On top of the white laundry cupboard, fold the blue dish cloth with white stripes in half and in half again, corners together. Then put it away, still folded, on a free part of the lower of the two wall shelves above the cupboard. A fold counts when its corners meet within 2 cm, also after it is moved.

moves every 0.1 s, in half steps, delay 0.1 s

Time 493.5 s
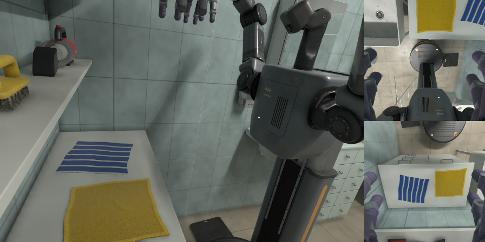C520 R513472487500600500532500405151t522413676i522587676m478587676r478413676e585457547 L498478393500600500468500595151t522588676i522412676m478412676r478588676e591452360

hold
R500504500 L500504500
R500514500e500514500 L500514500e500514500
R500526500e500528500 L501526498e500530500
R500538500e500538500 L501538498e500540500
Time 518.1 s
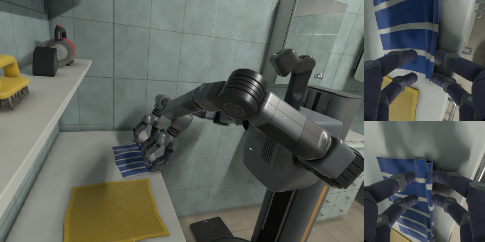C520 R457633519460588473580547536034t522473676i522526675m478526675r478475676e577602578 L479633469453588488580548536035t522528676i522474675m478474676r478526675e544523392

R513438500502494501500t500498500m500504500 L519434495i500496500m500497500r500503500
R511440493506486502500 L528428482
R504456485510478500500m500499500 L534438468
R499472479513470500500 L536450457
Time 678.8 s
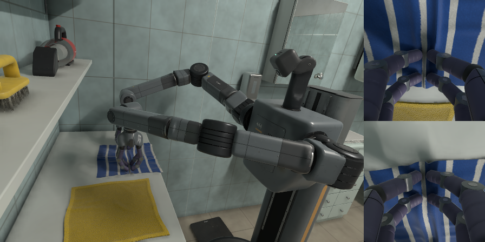C520 R438637514499600500597500523004t522488676i522512676m478513676r478488676e528536559 L454637466500600500595500532004t522511676i522488676m478488676r478513676e534559398

R499506502t500505500i500495500m500495500r500505500 L498510499t500496500i500504500m500504500r500496500
Rt500505500i500495500m500496500r500505500 Lt500496500i500504500m500504500r500496500
Rt500505500i500495500m500496500r500505500 Lt500496500i500504500m500504500r500496500
Rt500506500i500494500m500495500r500506500 Lt500495500i500505500m500505500r500495500
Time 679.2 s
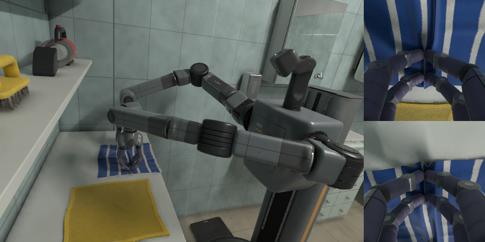C520 R438636514499600500597501523000t522492677i522509677m478509676r478491677e528536559 L454637466500600500595500532000t522508676i522491676m478491676r478509676e534559398

Rt500502499i500498499m500494500r500507499 L498510499t500500499i500501500m500501500
Rm500493499r500503498 L498510499t500494497i500509496m500508496r500492496
Rt500514494i500482492m500484492r500517492 L498510499t500484492i500522489m500522489r500478489
R499508502t500523489i500470484m500472484r500530483 L498508499t500475487i500534480m500534480r500467480
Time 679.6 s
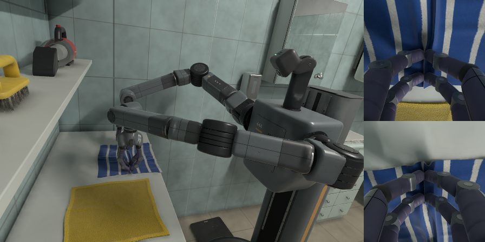C520 R438636515499600500597501523000t522492677i522509677m478508678r478491677e528536559 L454636466500600500595500532000t522508676i522491676m478491676r478509676e534559398

Rt500529484i500460476m500464477r500539476 Lt500473485i500537478m500537478r500464478
R500506500
hold
hold
Rt500526485i500463477m500465478r500536477 Lt500477487i500535479m500533480r500467480
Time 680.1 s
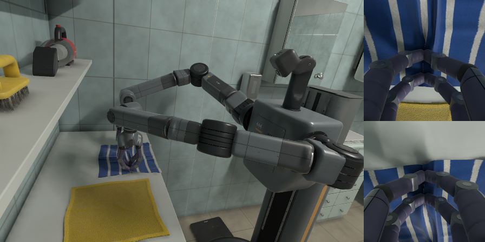C520 R438636515499600500597500523000t522495676i522507677m478506676r478494676e528536559 L454637466500600500595500532000t522505675i522493676m478494675r478506675e534560398

Rt500517489i500473484m500475485r500526484 Lt500485491i500525485m500524486r500476486
Rt500501496i500493494m500495495r500506495 Lt500500497i500506495m500504496r500495496
Rt500489499i500509499m500510499r500491499 Lt500511500i500492500m500490500r500509500
Rt500489500i500512500m500512500r500488500 Lt500512501i500490501m500488501r500512501
Ri500510501m500512501r500488501 Lt500512502i500490502m500488502r500512502
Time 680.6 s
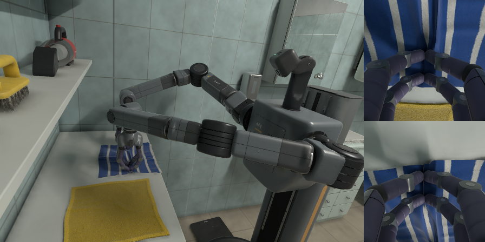C520 R438637515500600500597500523002t522489675i522510675m478510674r478490675e528536559 L454637466500600500595500532000t522510674i522491674m478490674r478510674e534560398

Rt500495501i500506501m500509501r500490501 Lt500509502i500491502m500490502r500510502
Rt500497501i500504501m500506501r500493501 Lt500506501i500493501m500493501r500507501
Lt500505501m500494501
Rt500501500i500498500m500499500r500502500 Lt500499500i500502500m500502500r500498500
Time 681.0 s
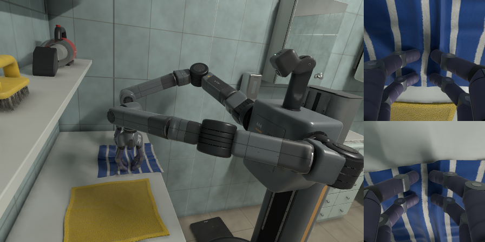C520 R438637515500600500597500523014t522483675i522517675m478519675r478480675e528536559 L454637466500600500595500532016t522519675i522484675m478482675r478518675e534559398

Rt500505498i500492498m500492498r500509498 Lt500493498i500511497m500511497r500489497
Rt500509496i500486495m500486495r500515495 Lt500486495i500521492m500520492r500480492
Rt500508497 Lt500485494i500523490m500523490r500478490
Rt500504499i500495498m500495498r500505498 Lt500492498i500512495m500512496r500489496
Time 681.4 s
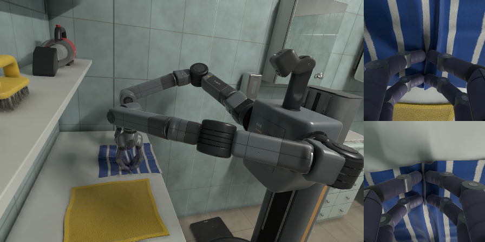C520 R438637515500600500597500523000t522489673i522508672m478510672r478490672e528536559 L454637466500600500595500532000t522510672i522496671m478491672r478509672e534560398

Rt500499502i500502502m500502502r500498502 Lt500498500i500503500m500506499r500494499
R503484500i500504502m500504502r500497502 L503488500t500500501i500499501m500502500r500497500
R506468502500498500500t500498501i500504502m500504502r500496502 L507470501t500501501i500499501m500501500r500499500
R525468508500496500500t500495502i500508503m500505503r500495503 L526468506t500501501i500498502m500499501r500500501
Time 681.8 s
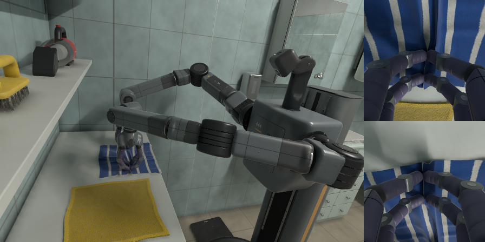C520 R438635515500600500597500524001t522489675i522509674m478512673r478489674e529536559 L454636466500600500595500532000t522511674i522494672m478491673r478509673e534559398

R551480516501494498500t500494501i500508502m500505502r500494502 L551480514t500506502i500488503m500490503r500509503
R557492519501492498500 L560490516m500489503r500510503
R532498511 L535496508m500493501r500507501
R509502502 Lm500498500
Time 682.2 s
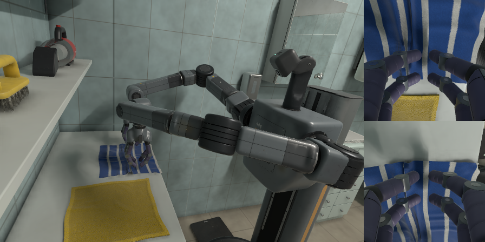C520 R448631518499600500596500528014t522483676i522517676m478517676r478483676e537537566 L464631469500600500595501532013t522517676i522484675m478483676r478517676e534553391

R498502499 L496502499
L498502499
hold
hold
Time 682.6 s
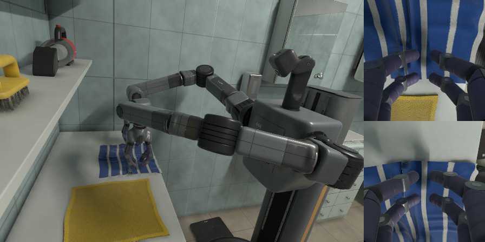C520 R447631518500600501596500528015t522483676i522517676m478517676r478483676e537538567 L464632469500600500595500532016t522517676i522482676m478482676r478518676e534553391

R517500504500498500500t500492500i500508500m500508500r500492500 L517500504t500508500i500492500m500493500r500508500
R534504510500496500500 L532502508m500492500
R535508511499496502500 L536506509
R531514510499496502500 L531512510
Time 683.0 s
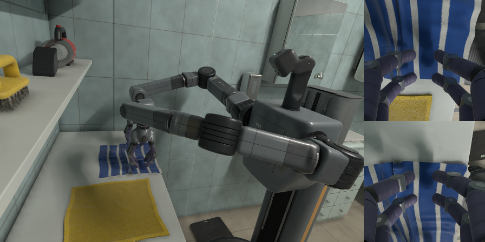C520 R452632519500600500595500530029t522476676i522524676m478524676r478476676e541540570 L468632470500600500595500532029t522524676i522476676m478476676r478524676e535552389

R520522504 L519520505
R508526499 L507524501
R502516501 L501516498
hold
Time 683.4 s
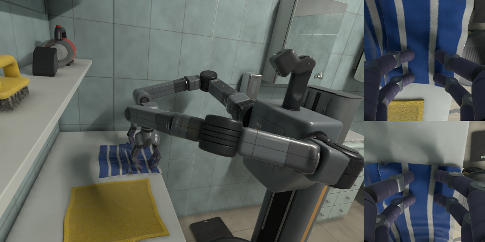C520 R456636520499600500595501531031t522475676i522525676m478525676r478475676e544545574 L472636471500600500595500532031t522525676i522474676m478474676r478526676e534553387

hold
R500500500
hold
hold
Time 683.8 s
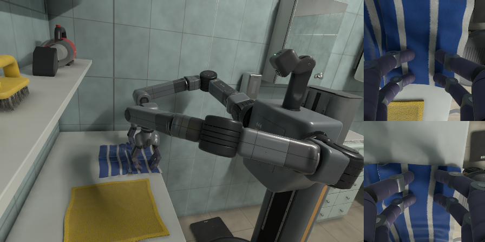C520 R456636520499600500595500531031t522475676i522525676m478525676r478475676e544545574 L472637471500600500595500532031t522525676i522475676m478474676r478526676e534553387

Ri500501500
R500502500 L500502500
R500504500 L500504500
L500506500
R500504500i500501501
Rm500501501
Rr500499500 Lt500501500i500500501r500500501
hold
R503506500 L503506500
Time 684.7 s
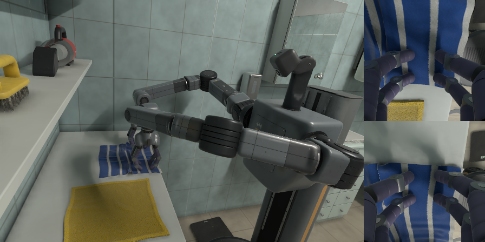C520 R456636520499600500595500531031t522475676i522525676m478525676r478475676e544545574 L472637471500600500595500532031t522525676i522475676m478474676r478525676e534553387

R510506503i500502501m500502501 L510506503
R518506507 L516508506
R521506507 L521508507
R521508507i500503501m500503501 L522506508r500503501
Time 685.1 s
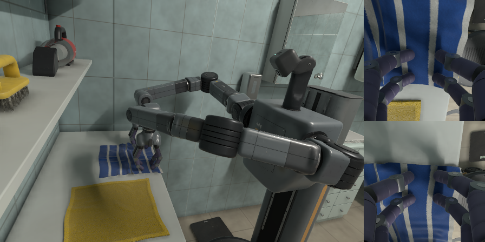C520 R458636521499600500595501531030t522475676i522524676m478524676r478474676e546548575 L474637472500600500595500532032t522526676i522475676m478474676r478523676e534552387

R521508507m500504501 L521506507
R517506504i500504501 L518508507
R510506503i500505501 Lr500504501
Rm500504501
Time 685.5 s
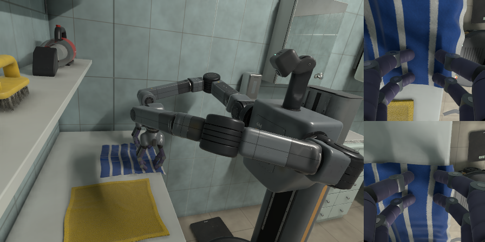C520 R461636522499600500595501531030t522475676i522524676m478524676r478474676e550548577 L478637473500600500595501532032t522526676i522474676m478474676r478524676e535551386

Rm500504501 Lr500504501
Lr500504501
Rm500504501 Lr500504501
Lr500504501
Rm500505501
Le497526495
Le495548488
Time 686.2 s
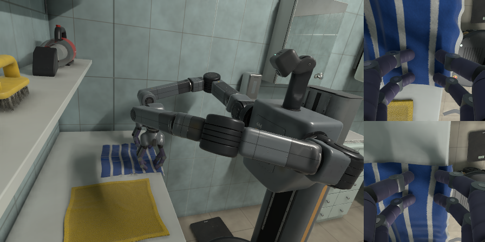C520 R462637523500600500595500531032t522475676i522526676m478525676r478474676e550548577 L478637473500600500595500532032t522526676i522475676m478474676r478525676e535551386

Le495550491
L502508501500500500500e498546490
Li500499500e498550490
Rm500503501e500500500 Le499554494
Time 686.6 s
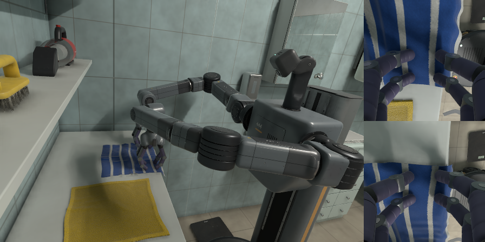C520 R462637523500600500595500531032t522475676i522526676m478526676r478475676e550548577 L478637473500600500595500532032t522526676i522475676m478474676r478526676e534561383

Ri500502501 Le500564500
Rt500497501i500505502m500505502r500497501 L500506500t500502500i500497500m500498500r500505501e503556500
R503494500497498503500t500489500i500515501m500515501r500488500e511474499 L506494499499500504500t500510500i500488500m500488500r500515501e502530494
R509478502497498510500t500487500i500519501m500520501r500483500e529442496 L510478500495500512500t500512500i500483500m500483500r500520501
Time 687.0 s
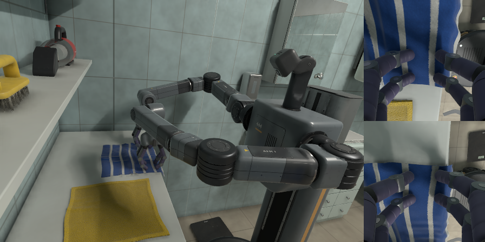C520 R462636523500600500595500531033t522474676i522526676m478527676r478474676e550548577 L478637473500600500595500532033t522526676i522474676m478474676r478526676e534572383

R513464503494500516500i500516500m500515500r500488500e543424492 L516464500494500516500i500488500m500488500r500514500
R522464505491500521500i500503499m500502499r500496500e563414490 L526464500493500521500i500496500m500496500r500502499
R532480508491500526500i500497499m500496499e581418489 L534478502491500526500i500501500r500497499
R538492513490500531500i500495499e596432491 L540492505490500531500r500496500
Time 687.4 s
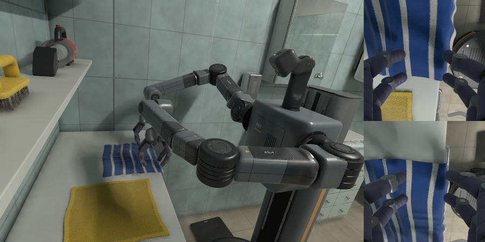C520 R463631523491600497594509532063t522462676i522544677m478544677r478460676e559532576 L480631473491600497594510532059t522538676i522460676m478460676r478543676e534569380

R540494515489500532500i500497500m500497500r500501500 L542496506489500532500m500501500
R540494515488500534500 L543494507489500532500
R541496513487500531500 L543496504489500532500
R538500513487500531500 L540498505489500532500
